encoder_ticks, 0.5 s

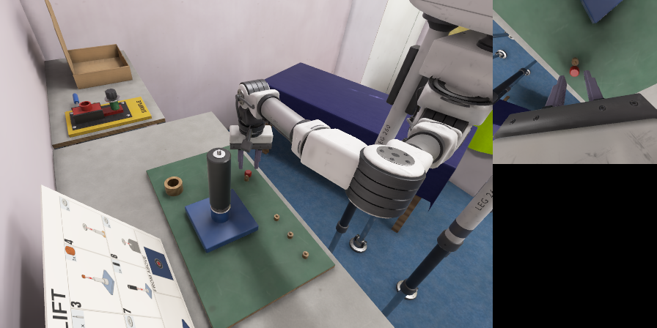R joints -17 101 91 116 80 83 21, 569 -295 57, 0 -1 -100, 87 -50 1, 34. Torso joints 581. Base. Camera 939 193 606, -44 -60 -67, -83 56 4
1859,3201,3085,3366,2963,2997,2291,34,581,0,0,2048

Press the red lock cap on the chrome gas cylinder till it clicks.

1864,3170,3118,3370,3006,2981,2284,34,581,0,0,2048
